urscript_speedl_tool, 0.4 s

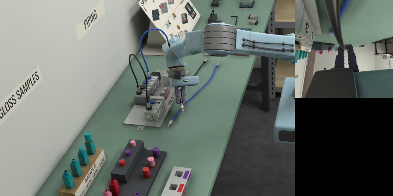R -33 1029 1519, -3 79 -62, 97 17 17, 8. Base. Camera 1901, -8 55 83, 99 15 0

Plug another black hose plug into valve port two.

speedl(in_tool([0.040, -0.060, -0.093, -0.07, 0.49, -0.50]), a=5)
rq_move(254)
set_base([0.000, 0.000, 0.000])
